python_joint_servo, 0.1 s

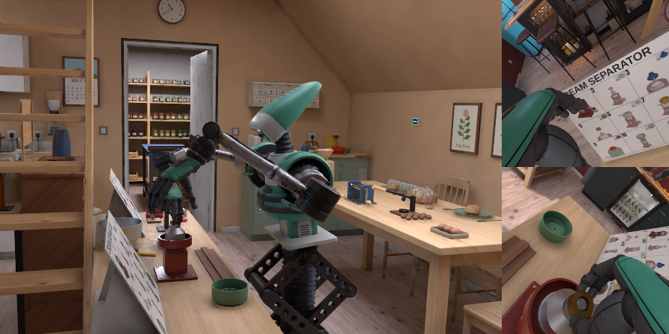R joints 109 38 -99 102 122 -56 -41, 441 3 199, 1 1 -100, -11 99 1, 28, tips 16 26 124, 24 69 125, 6 69 125, -9 40 60, -21 39 54. L joints 81 79 -44 109 74 -90 36, 489 392 329, 0 0 -100, -98 -20 0, 96, tips 15 12 123, 21 -106 124, 4 -106 125, -13 -107 122, -28 -104 102. Torso joints 243. Base. Camera 627 1655 598, -26 -96 -12, -96 26 2
right.servo_j([1.907, 0.667, -1.725, 1.780, 2.130, -0.982, -0.721])
right.gripper.move(0.028)
right.move_thumb(0.016, 0.026, 0.124)
right.move_index(0.024, 0.069, 0.125)
right.move_middle(0.006, 0.069, 0.125)
right.move_ring(-0.009, 0.040, 0.060)
right.move_little(-0.021, 0.039, 0.054)
left.servo_j([1.422, 1.381, -0.775, 1.899, 1.286, -1.575, 0.626])
left.gripper.move(0.096)
left.move_thumb(0.015, 0.012, 0.123)
left.move_index(0.021, -0.106, 0.124)
left.move_middle(0.004, -0.106, 0.125)
left.move_ring(-0.013, -0.107, 0.122)
left.move_little(-0.028, -0.104, 0.102)
torso.move(0.243)
base.move(0.000, 0.000, 0.000)

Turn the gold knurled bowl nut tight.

right.servo_j([2.094, 0.713, -1.905, 1.954, 1.917, -0.743, -0.168])
right.gripper.move(0.013)
right.move_thumb(0.018, 0.049, 0.117)
right.move_index(0.022, 0.054, 0.121)
right.move_middle(0.006, 0.058, 0.121)
right.move_ring(-0.010, 0.040, 0.058)
right.move_little(-0.020, 0.039, 0.053)
left.servo_j([1.421, 1.380, -0.775, 1.898, 1.285, -1.575, 0.625])
